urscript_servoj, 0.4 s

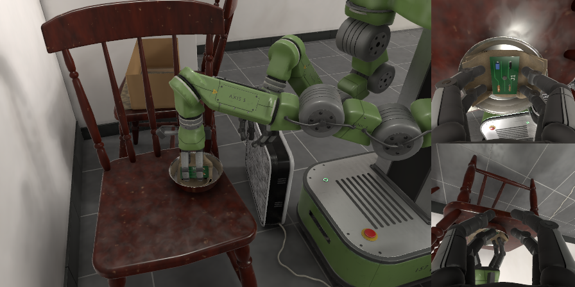R joints -13 -34 91 85 116 158 12, 455 -90 526, 38 18 -91, -42 91 0, 25, tips 18 -20 147, 18 20 147, -18 20 147, -18 -21 146. L joints -26 58 33 12 47 -129 148, 636 -72 477, 0 0 -100, -26 -97 0, 58, tips 18 37 146, 18 -37 146, -18 -37 146, -18 38 146. Torso joints 156. Camera 770 635 1100, -22 -77 -60, -96 28 -1
servoj([-0.2271, -0.6000, 1.5818, 1.4821, 2.0333, 2.7619, 0.2163]) # right
rq_move(205) # right
set_thumb([0.018, -0.020, 0.147]) # right
set_index([0.018, 0.020, 0.147]) # right
set_middle([-0.018, 0.020, 0.147]) # right
set_ring([-0.018, -0.021, 0.146]) # right
servoj([-0.4529, 1.0207, 0.5748, 0.2075, 0.8120, -2.2600, 2.5758]) # left
rq_move(137) # left
set_thumb([0.018, 0.037, 0.146]) # left
set_index([0.018, -0.037, 0.146]) # left
set_middle([-0.018, -0.037, 0.146]) # left
set_ring([-0.018, 0.038, 0.146]) # left
set_torso([0.156])

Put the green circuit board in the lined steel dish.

servoj([-0.2273, -0.5953, 1.5565, 1.4995, 2.0419, 2.7517, 0.2254]) # right
rq_move(206) # right
set_middle([-0.018, 0.021, 0.147]) # right
set_ring([-0.018, -0.020, 0.147]) # right
servoj([-0.4314, 1.1028, 0.6217, 0.1987, 0.9653, -2.4790, 2.7082]) # left
rq_move(135) # left
set_thumb([0.018, 0.038, 0.147]) # left
set_middle([-0.018, -0.038, 0.146]) # left
set_torso([0.161])
